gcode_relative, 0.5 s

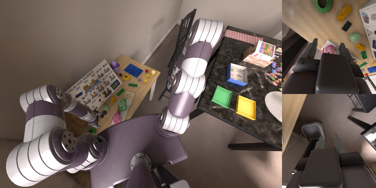R 335 -386 248, 1 0 -100, 0 -100 0, 35. L 275 226 152, 0 -1 -100, 98 -22 0, 74. Base. Camera 3 -21 937, 44 -15 -89, -32 -95 0

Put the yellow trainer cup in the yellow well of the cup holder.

T1 G91 G1 X0.0 Y0.3 Z0.1
T2 G91 G1 X-12.1 Y139.9 Z-3.9 A-0.2 B0.2 C20.0 S73.8
